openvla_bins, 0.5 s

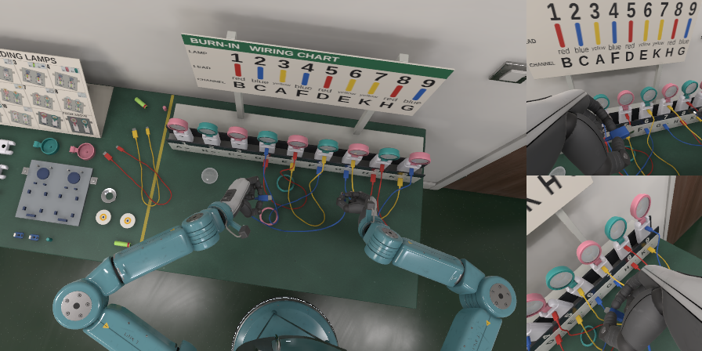R 215 56 1153, -71 -33 63, 71 -26 66, 1, tips 19 34 107, 18 57 108, 7 44 67. L -3 61 1087, 61 21 76, -3 97 -25, 4, tips 18 -33 106, 18 -60 108, 6 -44 67. Base. Camera 1357, 1 -24 -97

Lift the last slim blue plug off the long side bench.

89 134 153 105 36 165 0 128 128 128 128 128 128 128 128 128 79 103 179 129 101 28 0 128 127 127 128 129 128 128 128 125 128 128 128
